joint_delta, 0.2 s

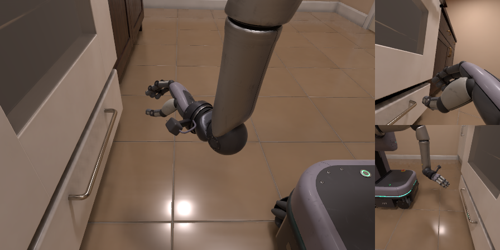R joints 101 -9 -2 100 60 83 43, 531 -267 345, 80 -35 -49, -2 -83 56, 30, tips 13 18 104, 18 61 105, 3 61 105, -10 61 102. Torso joints 262. Camera 470 192 649, -4 -78 -63, -100 2 3

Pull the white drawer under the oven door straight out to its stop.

R483496425477366423450501t500500500i500499500m500500500r500500500
